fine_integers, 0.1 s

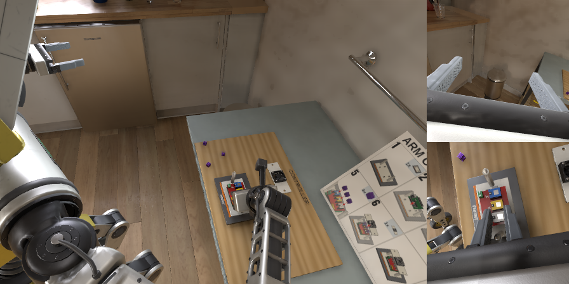R 452 -276 76, 30 49 -81, 85 -52 0, 19. L 339 413 254, 99 -8 -14, -9 -100 -3, 110. Base. Camera 112 -441 726, 49 43 -76, 71 -71 5
45190,-27634,7600,-23895,-13368,-7662,1949,33886,41261,25395,23421,-1404,20390,11000,0,0,0

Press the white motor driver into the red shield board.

45161,-27718,7208,-23912,-13518,-7524,0,33890,41266,25391,23420,-1403,20389,11000,-10,1,-3
